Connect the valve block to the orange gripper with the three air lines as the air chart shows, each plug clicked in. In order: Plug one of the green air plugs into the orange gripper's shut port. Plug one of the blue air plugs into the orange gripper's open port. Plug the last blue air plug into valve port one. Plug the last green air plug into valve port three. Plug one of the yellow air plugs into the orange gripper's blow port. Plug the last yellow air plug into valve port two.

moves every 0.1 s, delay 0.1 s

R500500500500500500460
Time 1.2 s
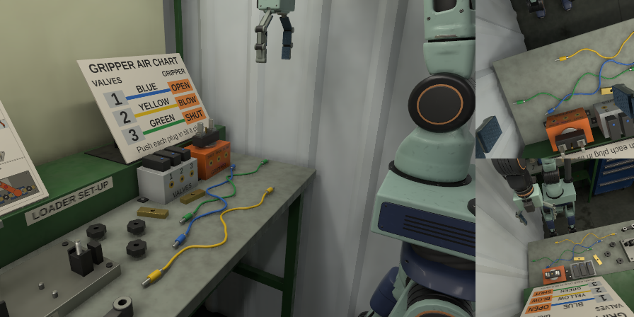C521 R523517482499600500447500415138e584440420

R500506504500501500460
R500515511500502500460
R500526520500508500460
R499535528501518501460
R499538532501525502460
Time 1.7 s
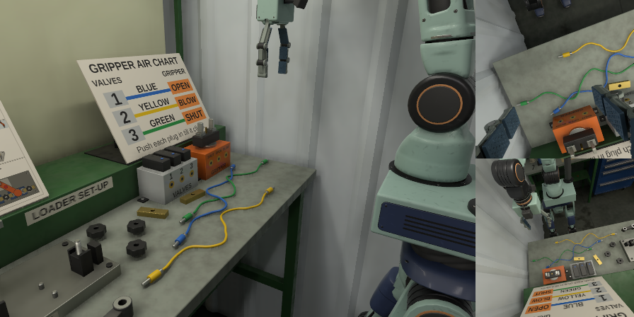C521 R522530492499600501432500427077e579442425

R499538533502529502460
R499536531502530501460
R499535528503531501472
R499533526503531501500
R499533526503531501500
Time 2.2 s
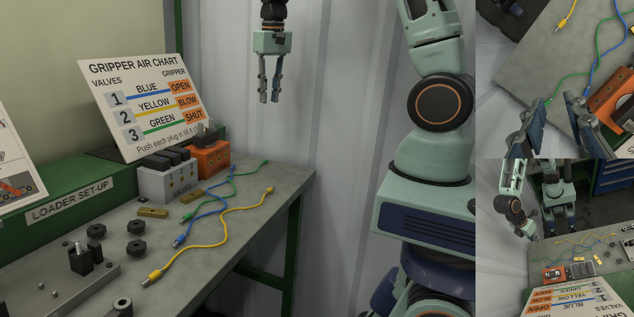C521 R522549508499600504403500476028e569447435

R498533525503530501500
R499535524503531500500
R499537524503531500500
R499540525503531500500
R499542524502529500500
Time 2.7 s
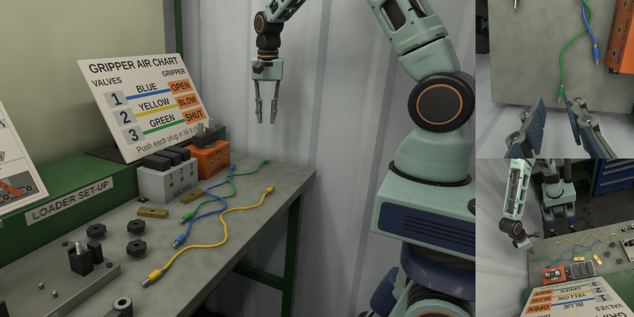C521 R522568520502600508404500528028e556457446

R499545522502526500500
R499542517502519500500
R499537511502510500500
R499528506
R500520502501501500500
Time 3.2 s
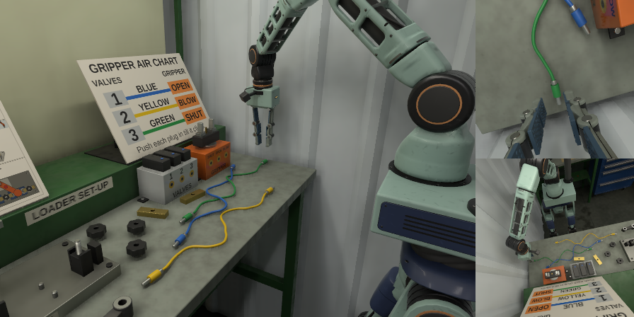C521 R521589529505600508416500555028e546471455

R500512501
R500505500
hold
hold
R500501500
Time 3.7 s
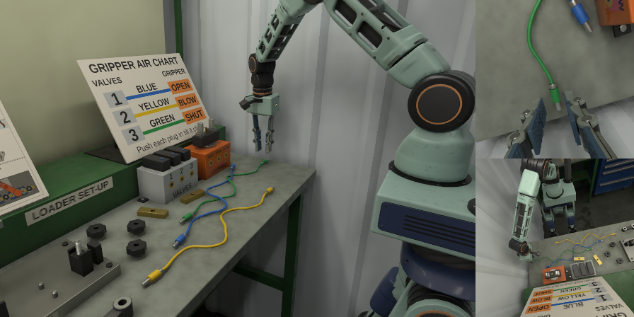C521 R521592529505599509417499555028e545472456

R501509501
R502518502500501500500
R502523503500502500500
R501522503
R501517501
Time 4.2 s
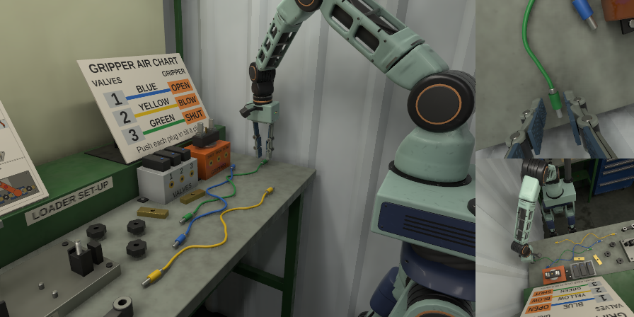C521 R522601530506599508418500557028e543477459

R501511501
R500506500
hold
R500500500
hold
R500500500500500500472
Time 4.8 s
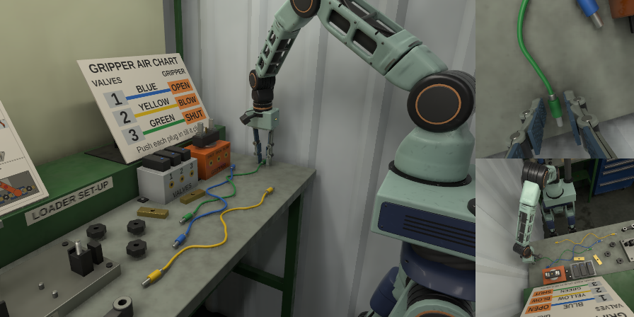C521 R522604530505599509418500557028e542479461

R500500500
hold
hold
hold
hold
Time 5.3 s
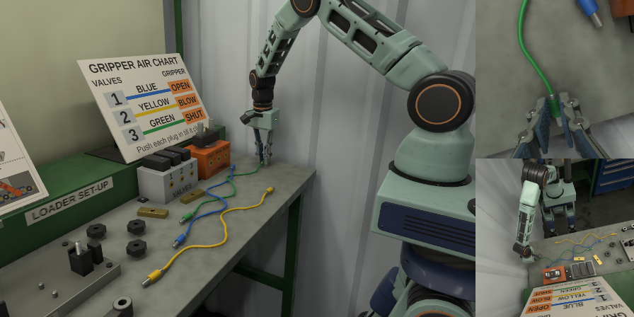C521 R522604530505599509418500557014e542479461

R500498499
R498490496500499500500
R495481492500496500500
R491477487500487500500
R488479482499477500500
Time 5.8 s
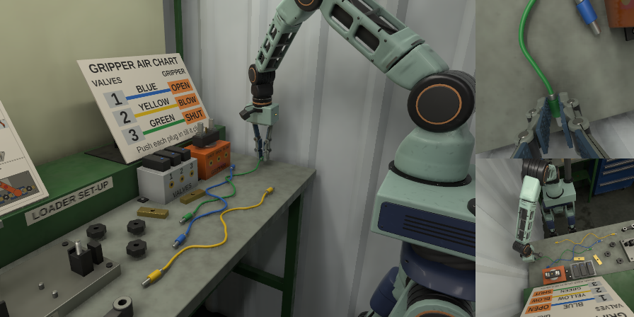C521 R520597527504599510413499549013e544473457

R486483479499471499500
R486486479500470499500
R486489480499469500500
R487492480499469500500
R487494480499469500500
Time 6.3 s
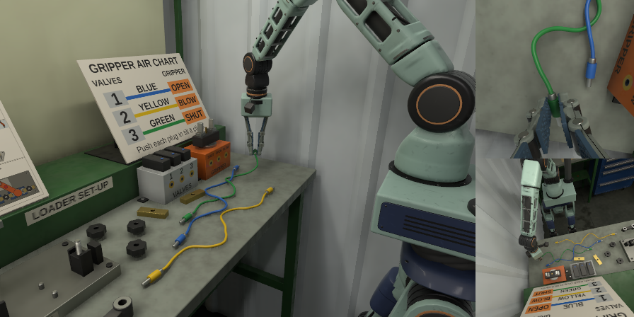C521 R513590515499599511400500493013e550465451

R486494480499469500500
R486495480499469500500
R485497480499469500500
R484499479499469500500
R482499478499469501500
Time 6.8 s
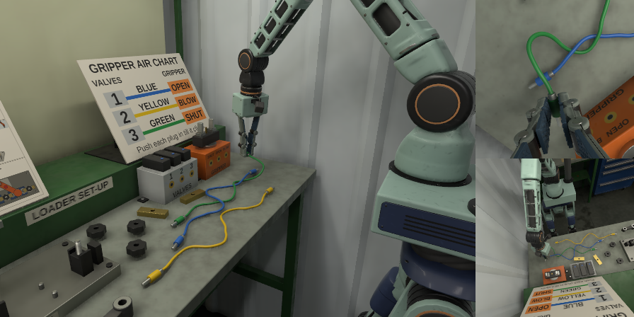C521 R504588504494599508421500438013e554461450

R481501477499471501500
R479505477499474500500
R477510480500484500500
R475513484
R479511493
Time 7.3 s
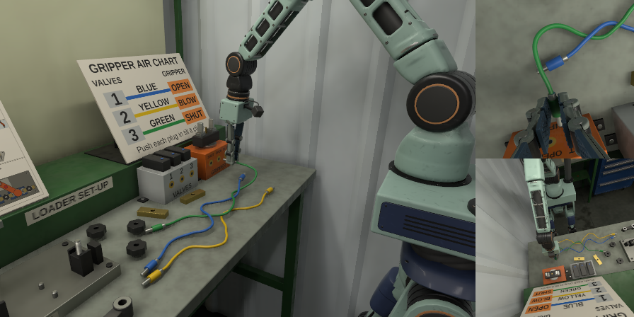C521 R491592493491599505449500414013e550463450

R485507502
R493503504
hold
R500500500
hold
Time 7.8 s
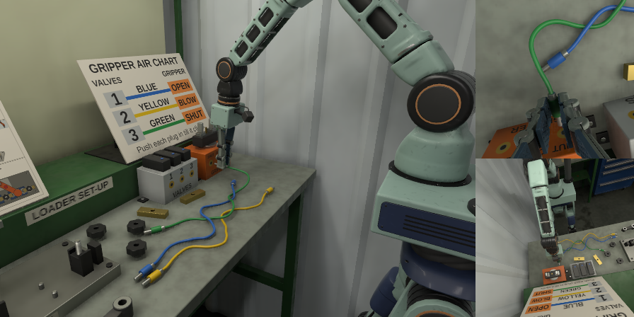C521 R488593494491599505449500414013e548466451

hold
hold
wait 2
R499500500500499500500
R497500500
R496500501
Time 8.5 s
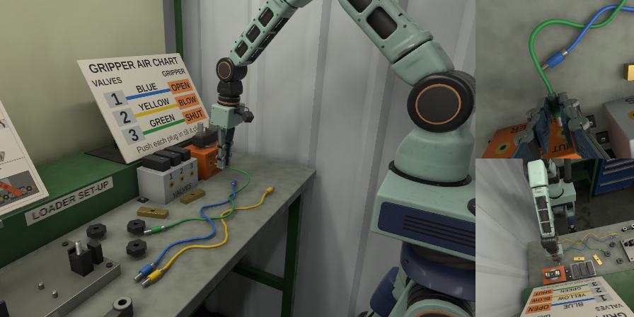C521 R488593494491599505449500414013e547466451

R495500502
R495500503
R495499503
R495499503
R495500503
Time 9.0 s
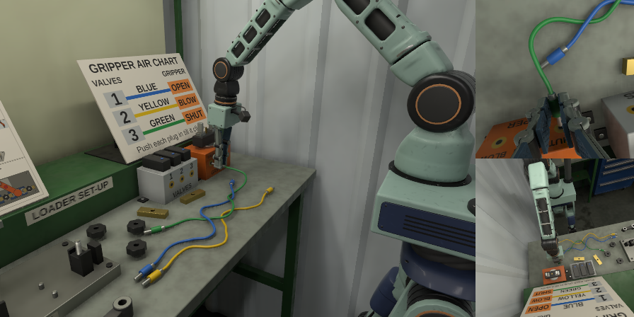C521 R485593495491599505449500414013e546468452

R495501503
R494500504
R492501505
R493501504
R494501504
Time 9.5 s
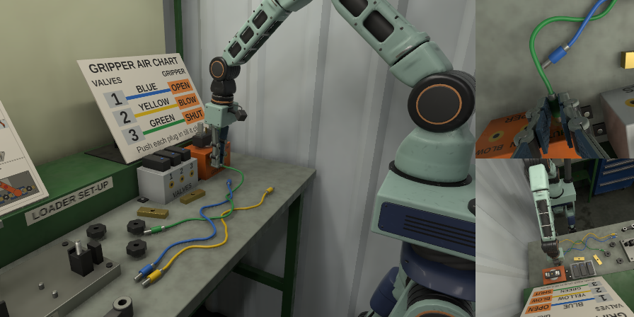C521 R483593496491599505450500414013e545470453

R493501504
R492501505
R490501506
R489501507
R490501506
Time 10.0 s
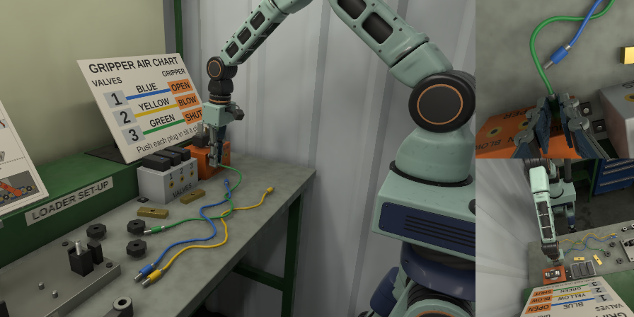C521 R482593497492600504450499414013e543471453

R488501507
R486501508
R498502501500500500500
hold
hold
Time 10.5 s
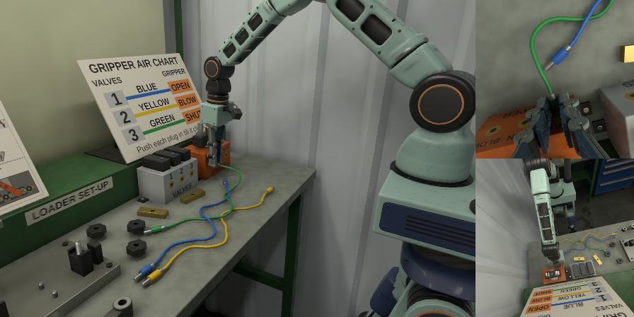C521 R481593497493600503449499414013e543472454

hold
hold
hold
R500501500
R502501499
R503501498
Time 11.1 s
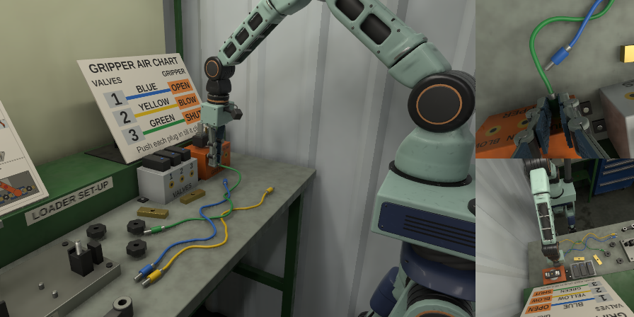C521 R481593497493600504449499414013e543471453

hold
hold
R501501499499500499515
R501500500
R503495498500503499500
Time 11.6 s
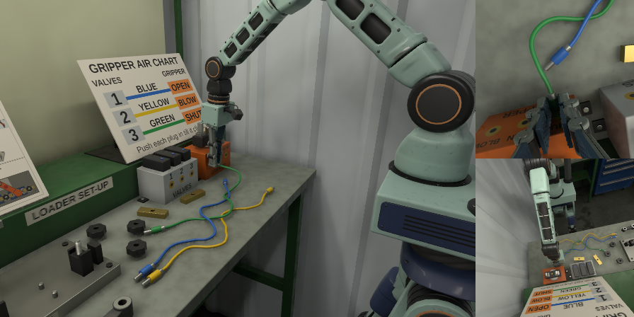C521 R481593497493600503449499414013e544471453

R505489496500508500500
R508484493500515500500
R508487492500522500500
R505493491501526500500
R505494490501528500500
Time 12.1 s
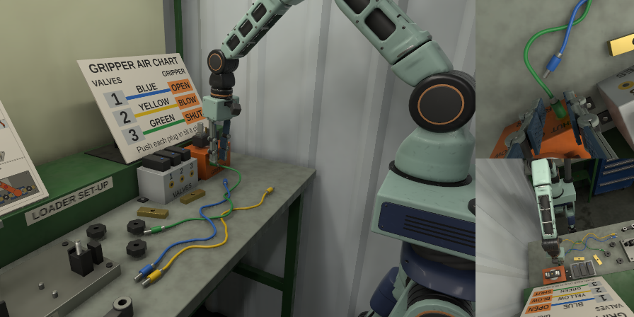C521 R485588494494600506425499434028e544466446

R507496489501530500500
R507498489501530500500
R506502489500527500500
R505503491500524499500
R503505493501520499500
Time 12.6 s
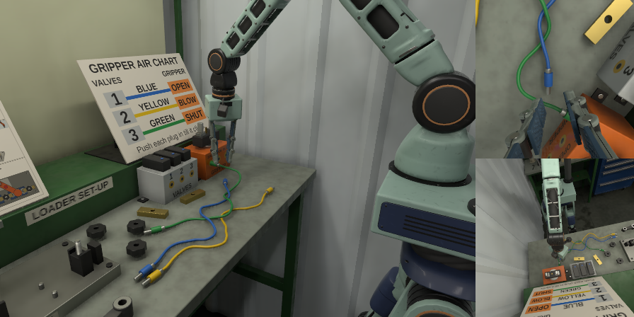C521 R488587488498600509402500481028e542463437

R502507494501516500500
R502508496500511500500
R502508499500507500500
hold
hold
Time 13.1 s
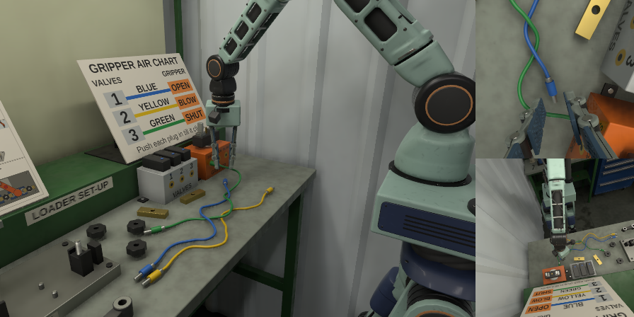C521 R489591486500600510400500500029e539465435

R500500500
R500500500
R500502499
R502509497498500500500
R503519495497501500500
R502524497497501500500
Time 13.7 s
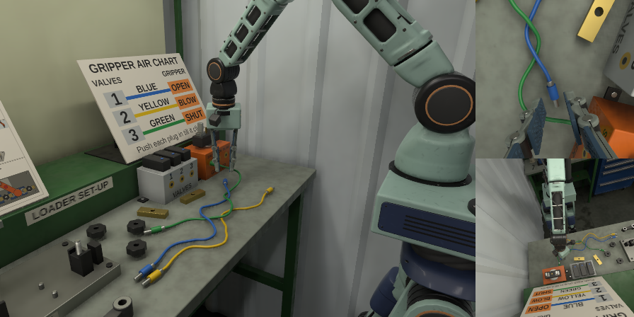C521 R489595485500600508400500500028e538466436

R502524498498500500500
R501518500
R500513500
R500507500
hold
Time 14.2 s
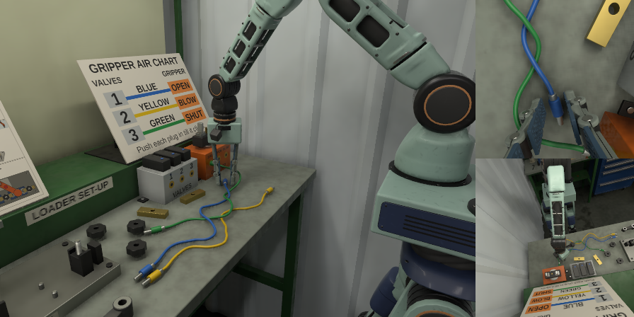C521 R490604485500600506400500500028e535471440

hold
hold
R500499500500500500471
hold
R500500500
hold
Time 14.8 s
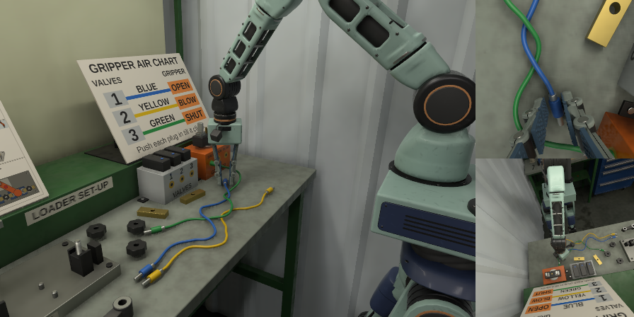C521 R490604485500600506400500500014e535471440

hold
hold
R500496496500498500500
R500489488500495500500
R501482483501489500500
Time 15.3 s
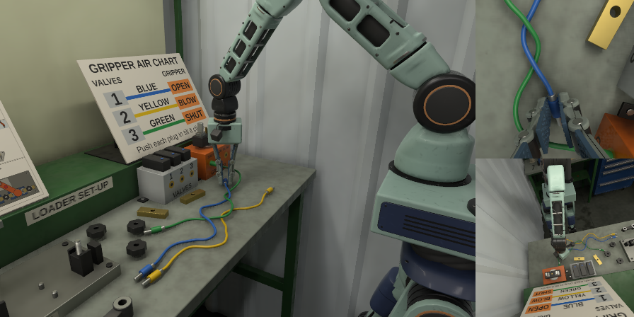C521 R490601482499600506400499495013e536469438

R501476482502480500500
R503472487502473500500
R504471494502470501500
R506472502502469501500
R507475511502469501500
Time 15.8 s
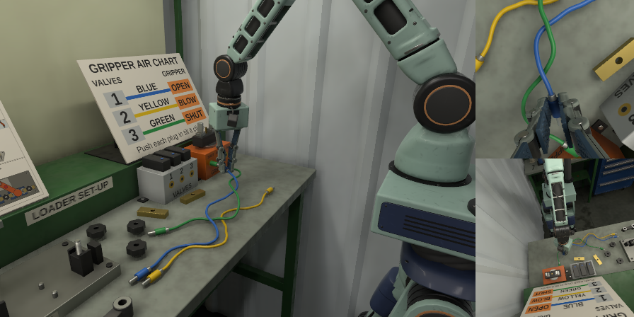C521 R492587477494599510414499450013e548457434

R508481520501469501500
R510488528501469502500
R510499535501475502500
R509511541501484501500
R504522538500492501500
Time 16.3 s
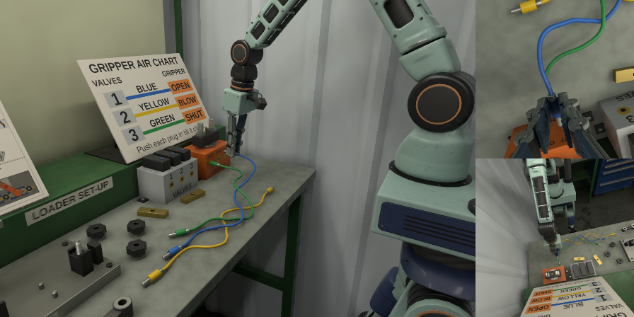C521 R497583494487599508447500415013e557457446

R498526528500497501500
R493522518
R490515511
R491508506
hold
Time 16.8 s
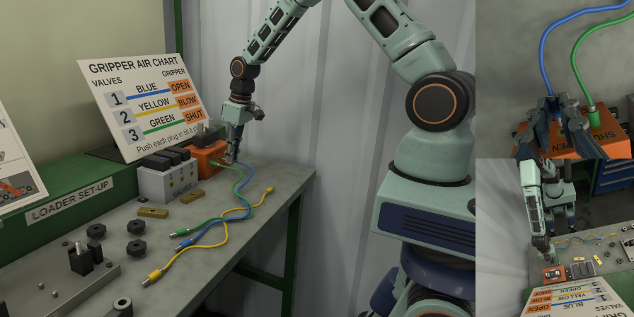C521 R493594504486599507449499414013e552466456

hold
hold
hold
hold
hold
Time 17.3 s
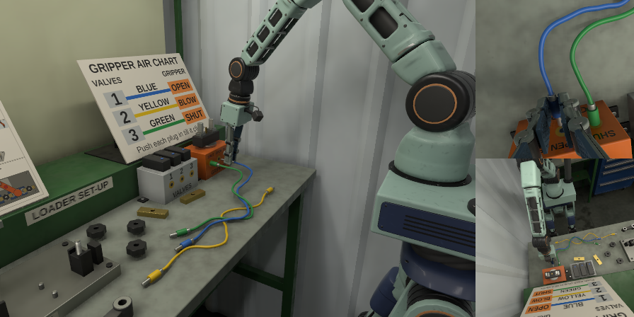C521 R493593504486599507449499414013e552466455

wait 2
R499500501
R497501502501499500500
R496501502
R495500503
R495499503
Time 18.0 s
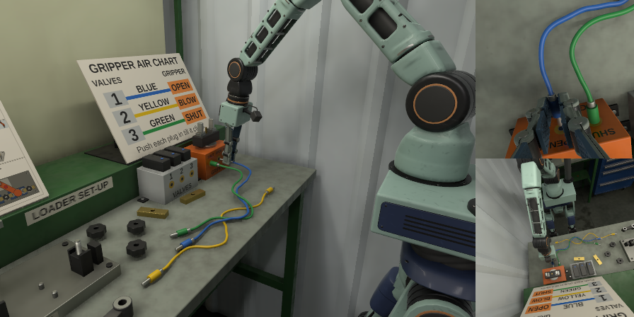C521 R492594504486599508450500413013e551467456

R495500503
R495500503
R495500503
R493500504
R494500504
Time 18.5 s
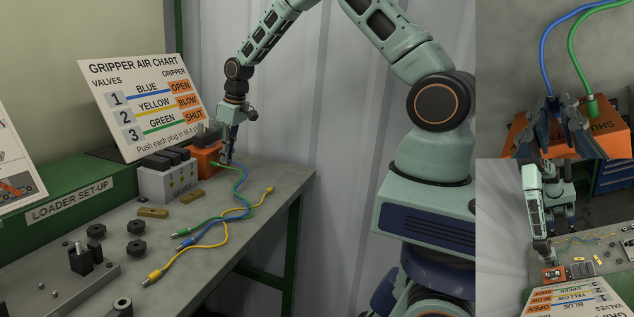C521 R490593506486599508450500413013e550468456

R494500504
R493500504
R492501504
R491501505
R490501506
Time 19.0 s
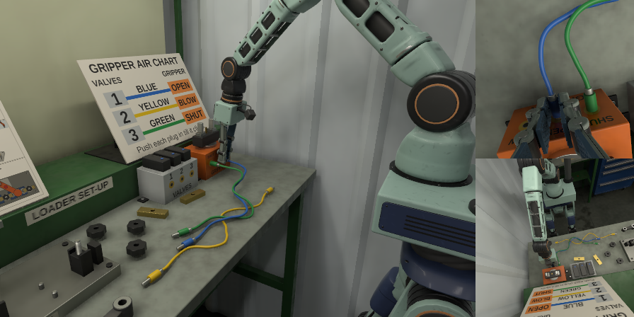C521 R488593507487599508450500414013e549470457

R489501507
R490501506
R488501508
R486501509
R498502501501500501500
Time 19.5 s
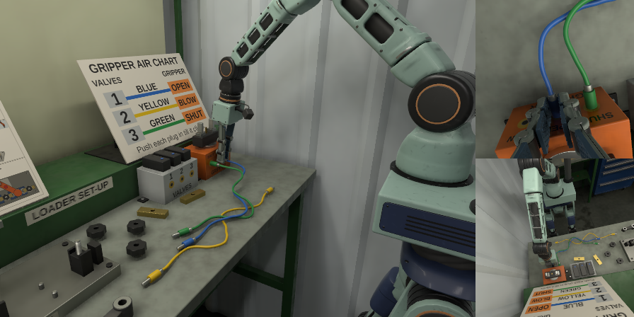C521 R487594507488599506450500414013e547471458

R499501501
hold
hold
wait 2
R500500500501500502500
R502500499
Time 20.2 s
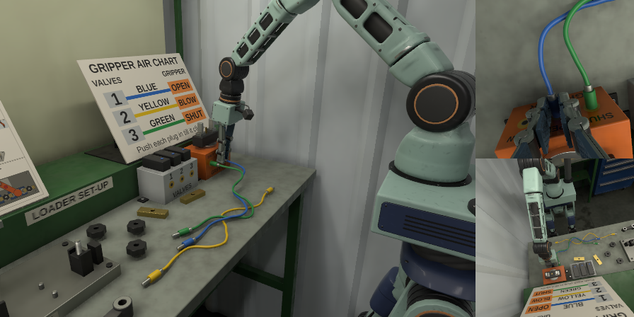C521 R487594507487599507450500414013e549470457

R503500499
hold
hold
R501500499500500500515
R501498499
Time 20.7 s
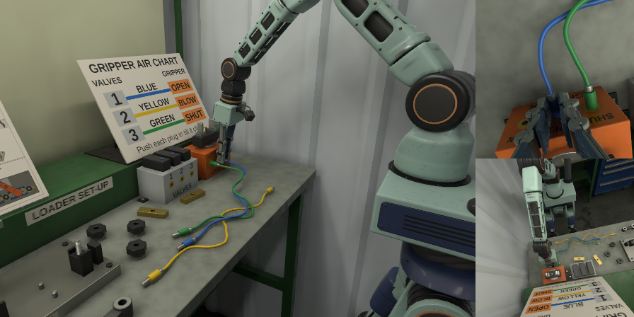C521 R488594507485599508450500414021e549469457

R500491493
R500483484
R499480469500497499500
R497481455500493499500
R494485445500486499500
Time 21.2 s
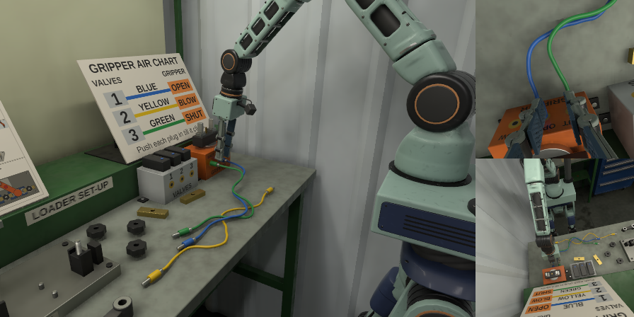C521 R487586494485599508454500411028e552461448

R493489442499479499500
R492493440499474499500
R491496440499472499500
R490498440499470498500
R490500441500469498500
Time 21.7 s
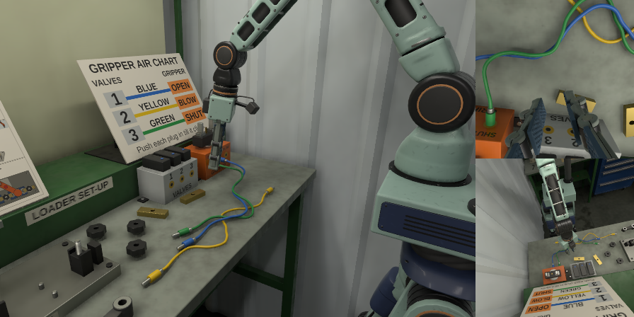C521 R482582461485599501501501400028e554455439

R491502442500469498500
R490502441499469499500
R489504440499469499500
R490506441500471499500
R490507444500475499500
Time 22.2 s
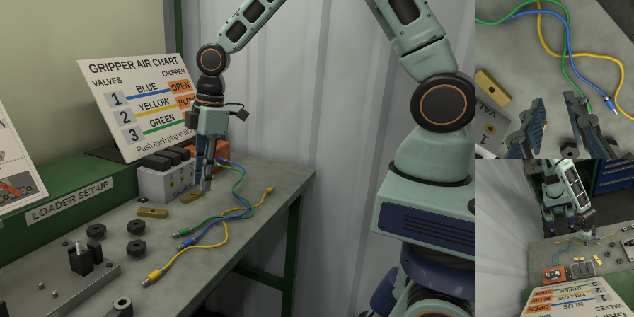C521 R476584429489599494555501417028e549456433

R490508447500479499500
R492510456500485500500
R494511466500491500500
R496511478500496500500
R497510487
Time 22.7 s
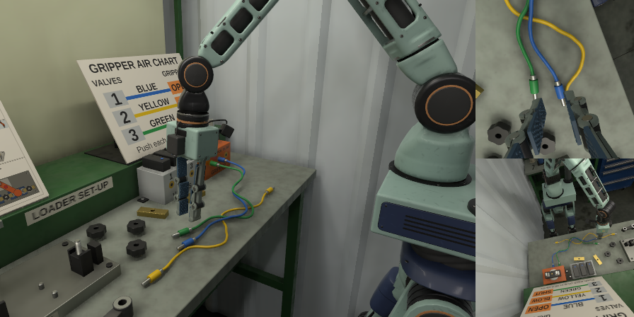C521 R472589407492599493575501433028e541460427

R498507494
hold
hold
hold
R506503506501500499496
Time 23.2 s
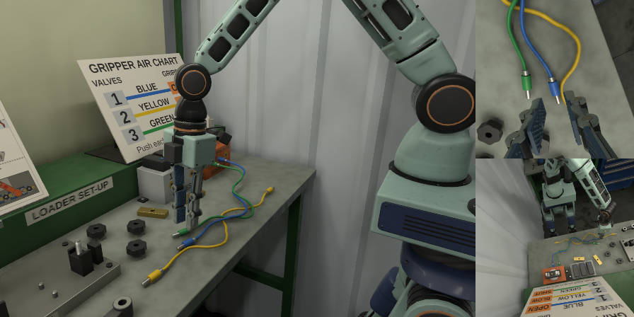C521 R472591406492599492574501433028e539461426

R511507512503500497500
R512513514503500497500
R511519512503501497506
R508521508
R504520503501500499500
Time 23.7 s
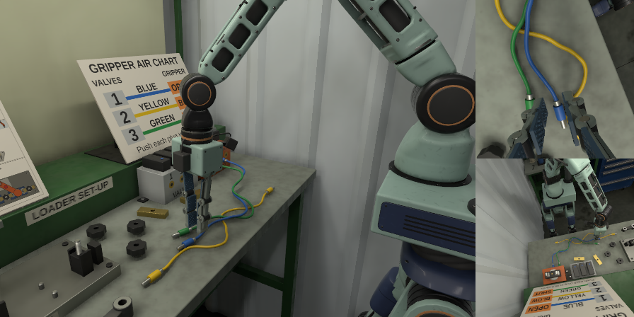C521 R477599412497600497574500433024e537464426

R501515500
R499510500
R499505499
R498502498
R496500496
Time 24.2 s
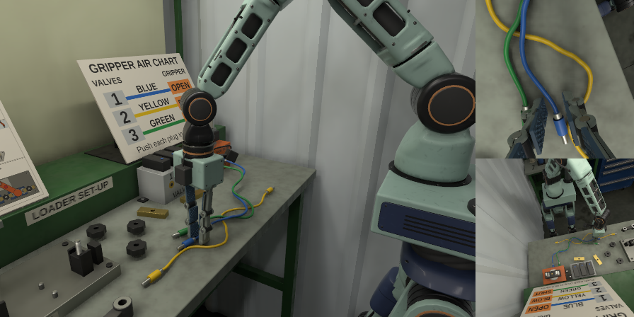C521 R477604411497600497574500433024e534467426

R495499494
R494500492
R493500492
R494500494
R496500496
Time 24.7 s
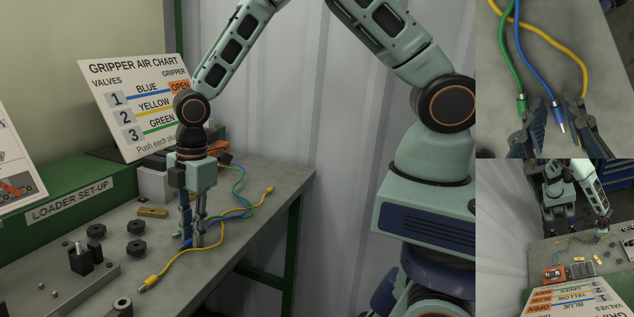C521 R474604408497600497574500433024e532468424

hold
R499500499
hold
hold
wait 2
R500500500500500500476
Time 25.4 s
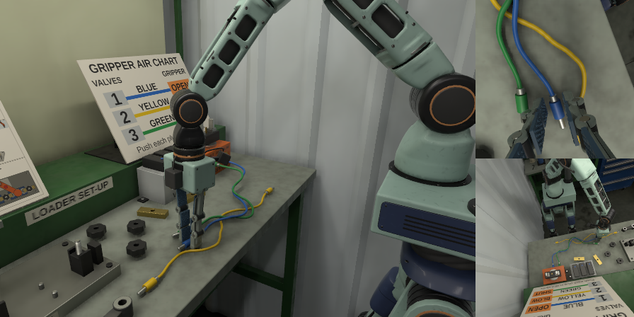C521 R473604407497600497574500433024e531468424

hold
hold
hold
hold
hold
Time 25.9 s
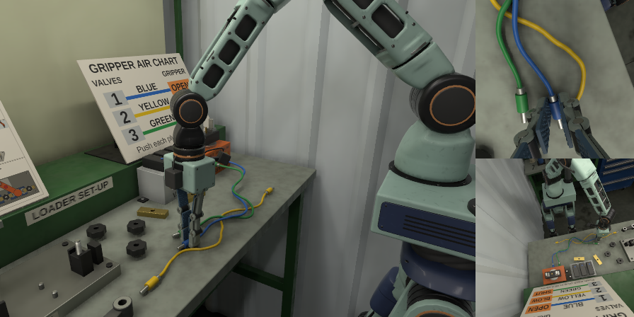C521 R473604407497600497574500433013e531468424

R500494501
R500483503500502500500
R500474508500508500500
R500470514500518500500
R499471519500526500500
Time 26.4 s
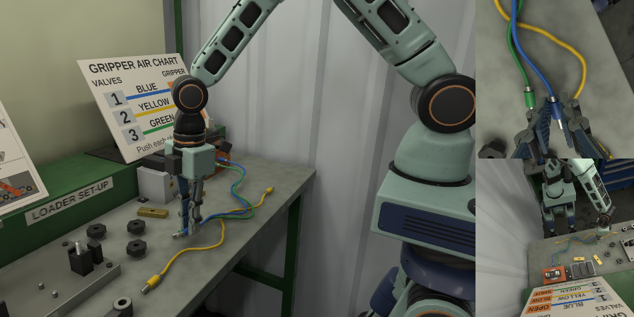C521 R473594411496600498564501423013e537462424

R498475523500530499500
R498480526500531499500
R498485527500531500500
R497489528500531500500
R497493529500531500500
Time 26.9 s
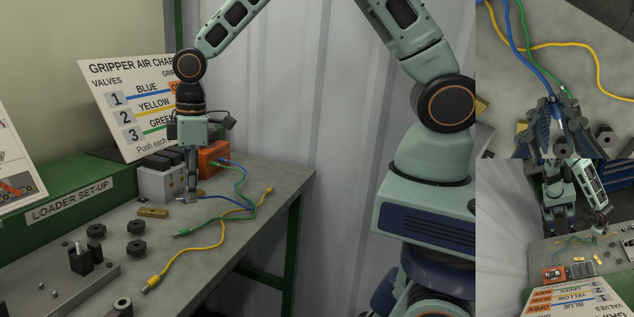C521 R472583426496600499506499400013e543458424

R496497530500530500500
R496500532501530500500
R495506533501529500500
R493512533500527500500
R491517532500520500500
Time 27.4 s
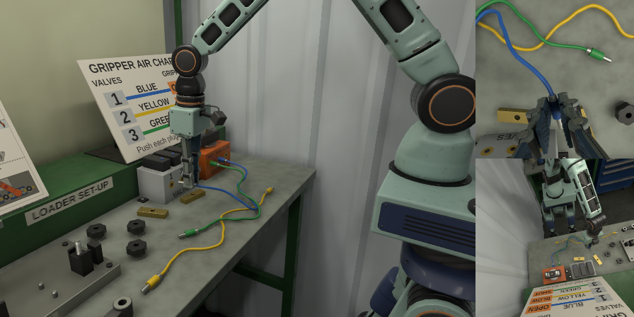C521 R470585442496600501457499410013e539461426

R489520527500510500500
R488518520
R489512513
R492507506
R496503502
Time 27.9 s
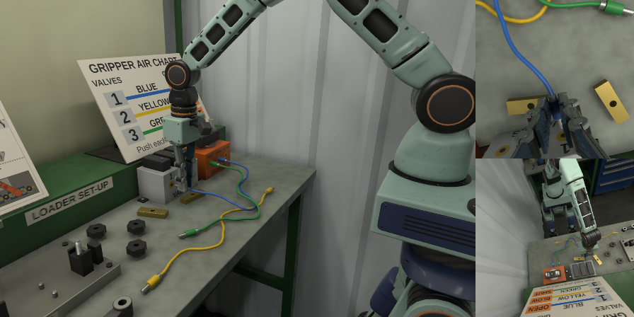C521 R464593452497600501449499414013e532469431

hold
R500499500
hold
hold
hold
hold
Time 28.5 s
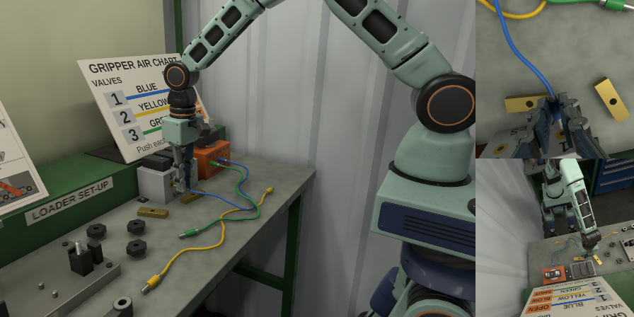C521 R464593452497600501449499414013e532469431

R499500501
R498499502500500501500
R497499503
R496500503
R495501503
R495500503
